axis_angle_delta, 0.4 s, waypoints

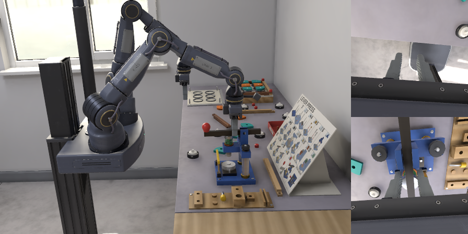R 565 -120 194, 0 0 -100, 0 -100 0, 28. L 367 276 227, 0 0 -100, 0 -100 0, 28. Base. Camera 406 -1514 772, -5 94 -34, 100 3 -5

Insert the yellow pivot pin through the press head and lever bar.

right position: 0.0 0.0 1.5; rotation: 0.18 0.96 -0.19 0.2
left position: 0.0 0.0 0.0
base: 0.0 0.0 0.0
